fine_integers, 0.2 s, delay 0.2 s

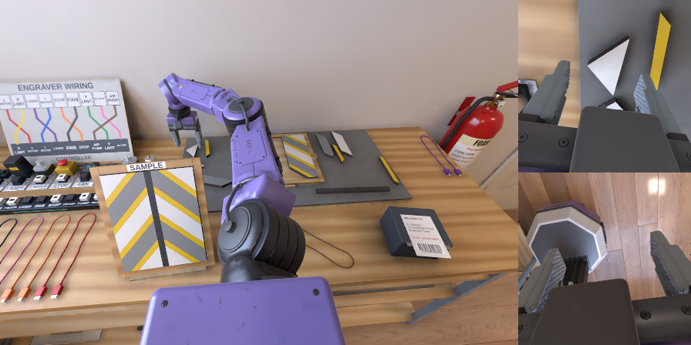R 377 -312 146, 0 0 -100, 0 -100 0, 94. L -155 791 55, 0 -1 -100, 100 -9 0, 72. Base. Head 86 45. Camera 56 82 593, 5 71 -71, 100 -7 0
37692,-31193,14606,31415,2,0,9400,-15497,79063,5489,23153,21081,-65,7165,0,0,0,15002,7853

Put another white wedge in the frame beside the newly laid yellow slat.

37700,-31198,14598,31412,2,2,9400,-15491,79098,4705,23162,21142,-17,5165,-4,-2,1,14998,7853
